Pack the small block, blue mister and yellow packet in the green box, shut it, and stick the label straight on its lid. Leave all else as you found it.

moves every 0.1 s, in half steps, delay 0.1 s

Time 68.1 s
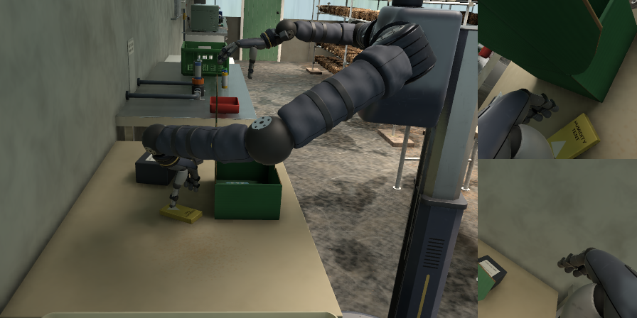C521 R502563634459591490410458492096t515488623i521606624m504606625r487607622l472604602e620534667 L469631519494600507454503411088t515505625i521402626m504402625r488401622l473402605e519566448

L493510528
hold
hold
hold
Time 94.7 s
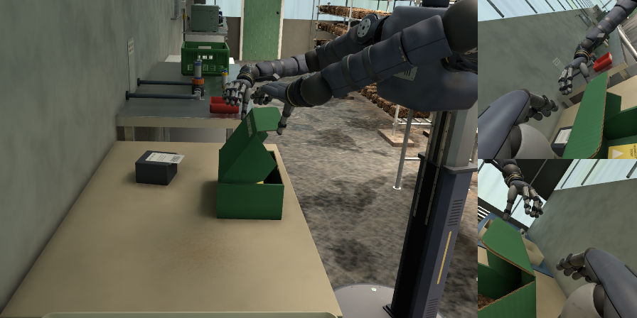C521 R505590592490575435473435429092t515493625i521600626m504600625r488601622l472599605e579563684 L527574529472585545540553425092t515507625i521400626m504400625r488399621l472399604e604510447

R437536511484520473500 L490486553501468484500
R438544506486520472500 L488500574500468482500
R440548504487520474500 L488508584502468481500e453562522
R449544502487518478500 L491510575501472485500e454568525
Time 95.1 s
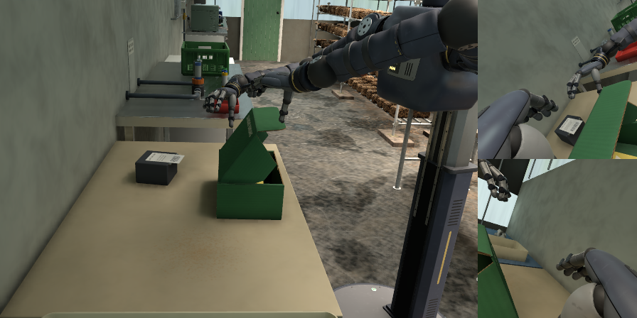C521 R492597594496569428449436442092t515493625i521600626m504600625r488601622l472599605e574570677 L526571539474588539563547438092t515507625i521400626m504400625r488399621l472399604e601510449

R461534500491514484500 L491508557500478490500e461552528
R479518498494508491500 L496504531501486496500e476530521
R494504499 L500500510e493512505
L502500502e498504502
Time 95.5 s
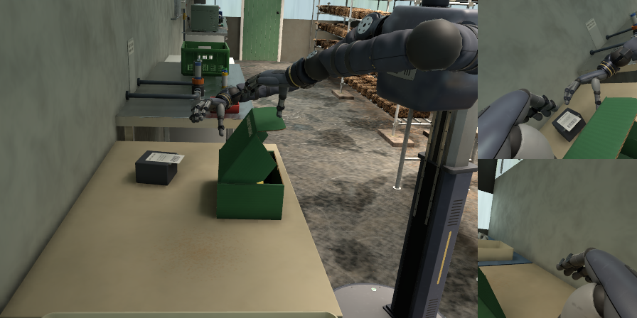C521 R483604594497564423436440453092t515493625i521600626m504600625r488601622l472599605e571574670 L524573552475590536577541450092t515507625i521400626m504400625r488399621l472399604e592520454

R502500500502500500500 Le500502500
hold
hold
R495512503497506495500t500502500i500498500m500497500r500497500l500497502 L499504527501492494500t500498500i500502500m500503500r500504500l500502501
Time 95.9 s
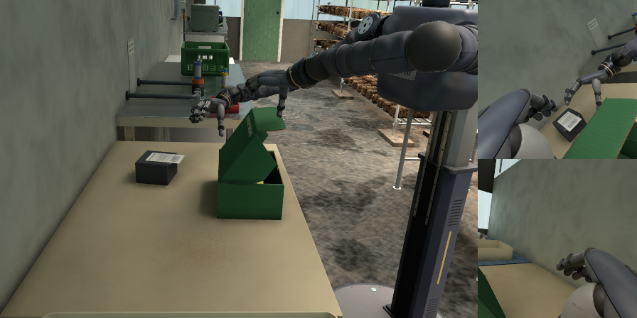C521 R483604594497564423436440452092t515493625i521600626m504600625r488601622l472599605e570574670 L524573552475590536577541451092t515507625i521400626m504400625r488399621l472399604e592521454

R486524503494510489500t500510500i500489500m500489500r500489500l500495502 L501506555502482489500t500490500i500510500m500511500r500511500l500508504
R479542496491514485500t500504501i500498500m500499500r500495500l500497501 L500512580501476485500t500490500i500510500l500509504
R473556485491516484500t500517501i500492501m500496500r500496500l500498501 L499516588501474484500t500497500i500499500m501500500r499503500l500504502
R475560466494510489500t500501499i500498499m500496500r500497500l500497502 L503528567500480488500t500501499i501499499m500502500r500502500
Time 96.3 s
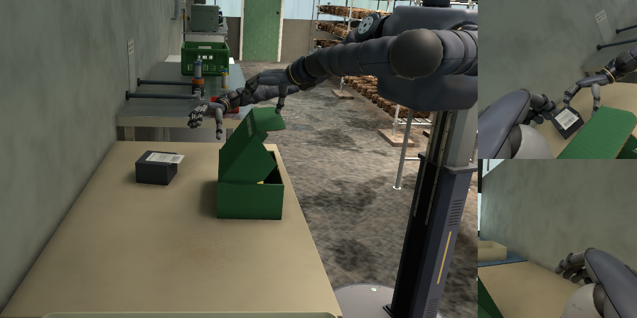C521 R480609594496561421429443459078t515500625i521593626m504593625r488593622l472595607e570577667 L524574562477591534584536460075t515498625i520409626m504408625r488408621l472406607e585525462

R482552453497504496500t500498498i500499499m500495500 L507540533501488494500t500500499m500501500r500501500l500501500e479528537
R497538452t500496498i500500499m500497500l500498501 L510544508t500493501i500505500m500505500r500502500
R511526461t500505500i500497500m500498500l500499500 L512544500t501486501i500506501m500505500
R520514476t501522499i500488500m500493499 L512544500t501484500i500508500m500505499
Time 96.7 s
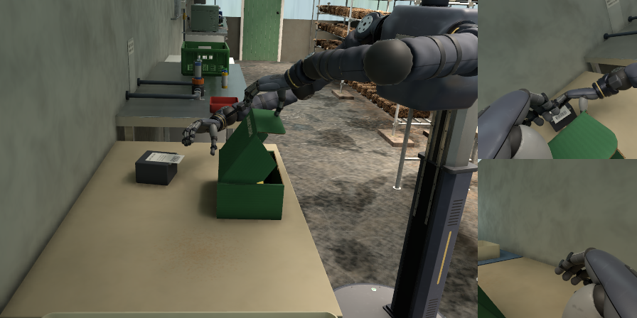C521 R477620585496559419424446464075t515502624i521592625m504590625r488590622l472592608e567583655 L525582572480592533590531469073t515497624i521408625m504410626r488410621l472408608e579532471

R522508486t500506500i500497500m500498500 L509544502i500506500
Rt500495500i500502500m500501500l500499501 L507546503t500508499i500498499m500497500
R502502500t500488500l500498501 L506548499t499514499i500494499
R502502498t500488500m500502500l500499501 L501546496t498515499e503528505
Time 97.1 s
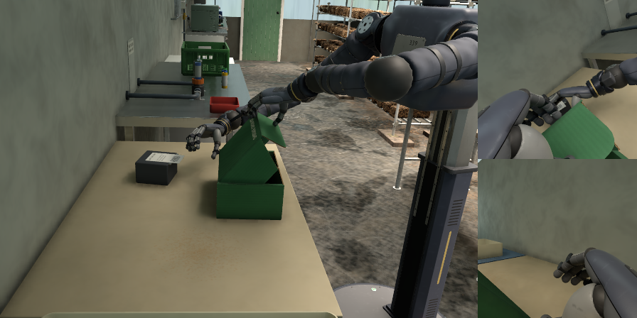C521 R480622581496559419424446465058t515514624i521586626m504587625r488590622l473591608e569584655 L527591572480592533590531469056t516486625i521415626m504414625r488410622l472408608e580540471

Rt501491499l500501500 L495544497t497510499i500498500m500499500
R502500500 L492544500
L490546500t497501500
L490546500501500504500t497498500i500501500
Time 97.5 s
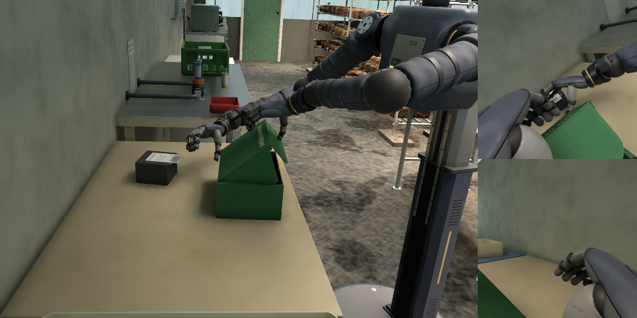C521 R480622581496559419424446464071t514503624i521589626m504589625r488590622l473591609e569585655 L527600572480592533590530469076t516502624i521410625m504410625r488410622l472408608e581546472

L491542498501500506500t497496500
L493526497501500506500t497495500
Rt501498500 Lt496494500
Lt496494500
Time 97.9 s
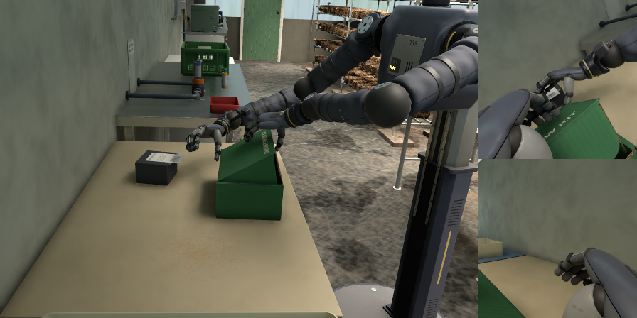C521 R480622581496559419424446464072t515502624i521589626m504589625r488590622l473592608e569585655 L526609572478592533589533469075t516501624i521411625m504410625r488410622l472408608e583553473

Rt501499500 Lt496494500
Lt496494501
Lt496494501
Rt501500500 L498502498501500504500t496493501
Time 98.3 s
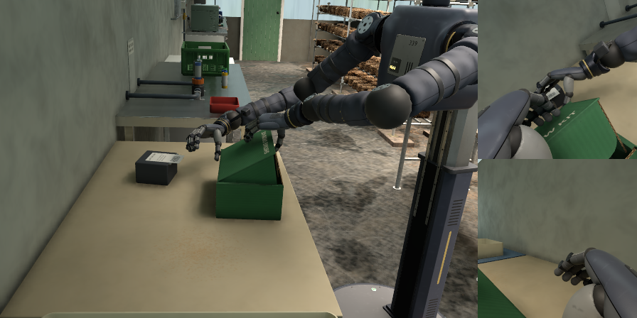C521 R480622581496559419424446464071t515503624i521589626m504589625r488590622l473592608e569585655 L526609572478592533589533469073t515499624i521411625m504410625r488410622l472408608e583554473

L504516497504500511500
Rt502500500 L509528496508500519500t497493500e531554490
L518526496502500508500e519532494
L522518500496500489500t498494500e496496503
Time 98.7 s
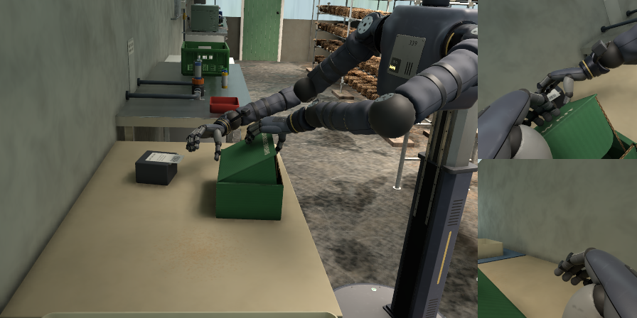C521 R481622581496559419424446464071t515503624i521589626m504589625r488590622l473592608e569585655 L527612572471589536587540470071t514496625i521410625m504410625r488410622l472408608e586560472

Rt501500500 L519512504491500475500m500503500e476462511
L516512507489502467500t501496500i500504501m500503500l500504501
Rt499501500 L515514505487502466500t502494500i500505501m500504500
L515518503488500470500t502496500r500501500
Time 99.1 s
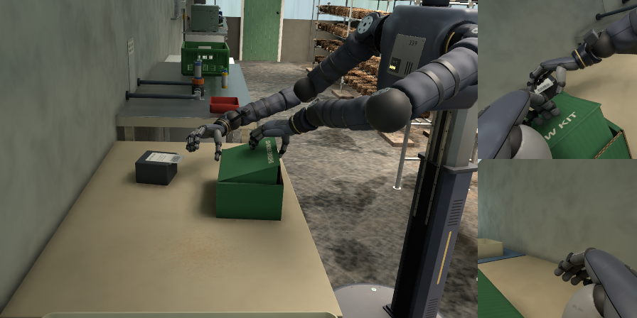C521 R480623581496559419424446464071t516503624i521589626m504589625r488590622l473592608e569585655 L531615572485594531592525469069t513492625i521410625m504406625r487409621l472409608e583554474

L515520501491500477500t501505500i500499500m500505500l500497500
L515520501495500487500m500506501
L512518500498500492500m500506501
L512518500499500494500
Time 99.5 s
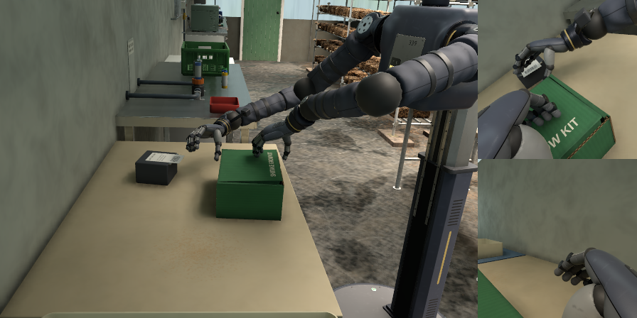C521 R480623581496559419424446464070t515504624i521589626m504589625r488590622l473592608e569585655 L534619572500597525594508467066t515492625i521413626m504408625r487410621l472410609e579549478

L508512500m501504500
hold
hold
Lm500503500
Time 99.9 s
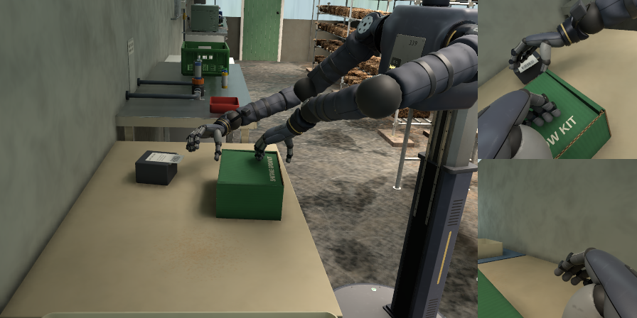C521 R481623581496559419424446464070t515504624i521589626m504589625r488590622l473592608e569585655 L536621572502597525594506468069t515496625i521411626m505411625r488410621l472408608e579550478

R500496500t500505500i500497500m500496500r500496500l500495501 L502500500
R497474507502504500500i500496500m500495500r500495500l500494501 L503480493498504498500e493470495
R495450517506510501500t500505500i500496500m500495500l500494500 L498460482495508497500m499501500
R507442535513518504500t500505500i500496500m500496500r500495500 L484454460491516496500m499498500
R522450549517526505500t500501500i500500499m500499500 L473462438489526494500m500497500
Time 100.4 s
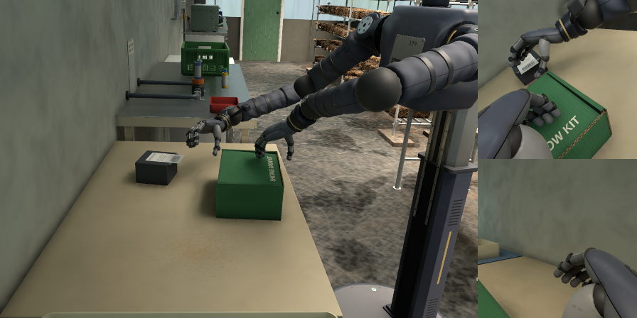C521 R480617583493561421423446466062t515508624i521585626m504585625r488586622l473585609e570582661 L536617570504597523594504465068t515496625i521411626m504414625r487410621l472408608e578544477

R529466553517530505500t500511500i500495500m500497500 L464474420487530494500
R531482551517532505500t499502500i500498500m500499500 L462480414485528497500
R528500549516532507500t500510499i500494500m500497499 L464480411485526499500
R523518542516532507500t500496500i501500500m500499500 L470478410486524501500
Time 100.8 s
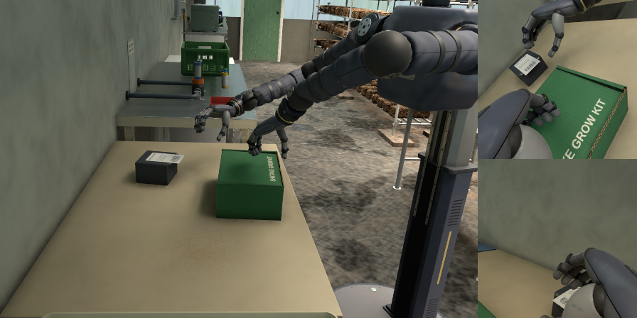C521 R484610595475570433418447476051t515516624i521581625m504582625r488582622l473584609e578571678 L530611554511599511585497447070t515496625i521411626m504411625r487410621l472408608e578525473

R503536524517532505500i500501500m500500501e498486509 L474474411486524503500
R480544502521530502500m500501500e465490487 L478470411489522504500
R460532483524528499500t500498500 L478468409489522504500
R454518473526528497500 L476470409491524504500
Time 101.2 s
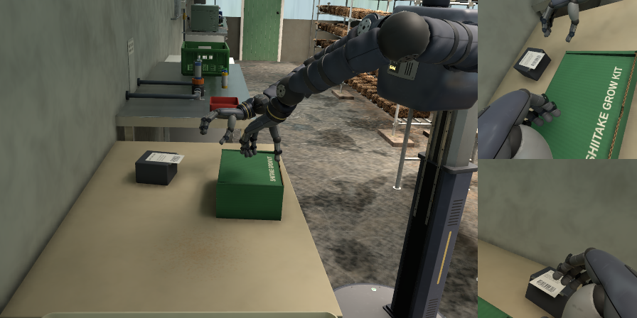C521 R484616601458576450416446489054t515513624i521581625m504581626r488582622l473584609e578568681 L524605534510600500575493434070t515496625i521411626m504411625r487410621l472408608e583518465

R453502469524530499500 L472472412491526504500
R457496468524530499500 L468474413492526502500
R457492470523530502500 L465476415494528499500e510518488
R457490470523530504500 L463482418494530499500e496522501
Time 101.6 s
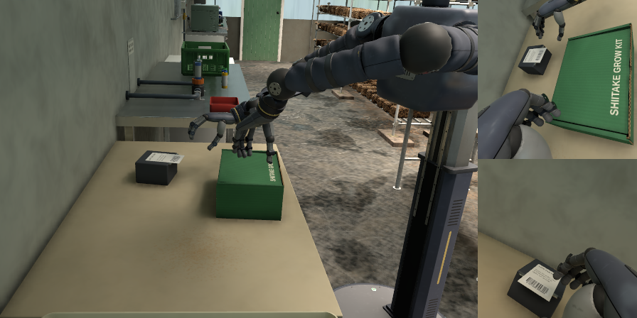C521 R474619595451583475414449498054t515512624i521581625m504582625r488582622l473584609e566569670 L518599514507599492562490422070t515496625i521411626m504411625r487410621l472408608e590523456

R457496470522530506500 L464486432494526499500e493520507
R457502470520530506500 L473492448495520497500e485514515
R465516476516524507500 L484494473498512498500
R473526487511516506500
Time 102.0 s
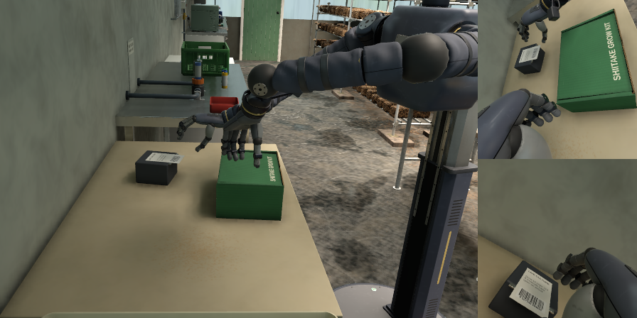C521 R465618590445584500417445509054t515512624i521581625m504582625r488582622l473584609e558575653 L511596499506599487546486412070t515496625i521411626m504411625r487410621l472408608e589526458

R487520496
hold
R500500500
L500500500
